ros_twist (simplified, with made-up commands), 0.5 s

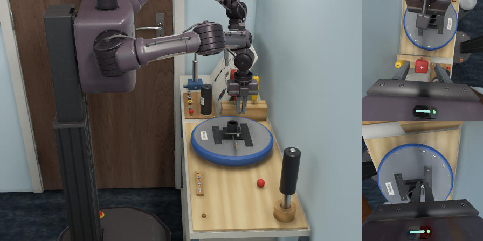R 534 -3 147, -1 -1 -100, 100 -5 -1, 10. L 544 179 264, -2 -34 -94, -100 5 0, 67. Base. Camera 179 -1620 1035, 7 87 -50, 100 -8 0

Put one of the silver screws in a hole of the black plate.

right_twist: {linear: {x: 0.038, y: 0.045, z: -0.078}, angular: {x: 0.00, y: 0.00, z: 0.00}}
right_gripper: {position: 0.000}
left_twist: {linear: {x: 0.000, y: 0.000, z: 0.000}, angular: {x: 0.00, y: 0.00, z: 0.00}}
left_gripper: {position: 0.067}
cmd_vel: {linear: {x: 0.000, y: 0.000}, angular: {z: 0.000}}
